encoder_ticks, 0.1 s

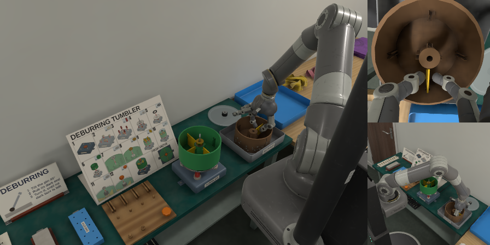R joints 50 53 23 102 -39 33 -32, 542 -280 870, 8 2 -100, 96 25 8, 14, tips 0 -20 176, 30 124 157, 0 17 178, -30 125 157. Torso joints 868. Base. Camera -245 574 1812, 67 -38 -64, -49 -87 -1
2612,2646,2305,3206,1603,2425,1685,14,0,-20,176,30,124,157,0,17,178,-30,125,157,868,0,0,2048

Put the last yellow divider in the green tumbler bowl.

2613,2646,2305,3206,1603,2425,1685,6,0,-15,176,30,124,157,0,13,178,-30,125,157,868,0,0,2048
